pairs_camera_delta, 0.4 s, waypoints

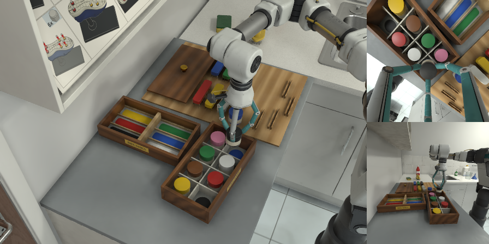R 157 32 1263, 1 67 75, 26 -72 64, 42, tips 0 -27 198, 25 15 199, -23 14 199. Base. Camera 1087, 0 -67 -74

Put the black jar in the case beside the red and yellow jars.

position x=-89 y=+122 z=-110 rotation rx=-0.4 ry=-17.4 rz=-18.6 grip=-14 thumb thumb_x=+0 thumb_y=+16 thumb_z=-4 index index_x=-26 index_y=-14 index_z=-8 middle middle_x=+23 middle_y=-13 middle_z=-8 | base forward=+0 left=+0 turn_left=+0.0
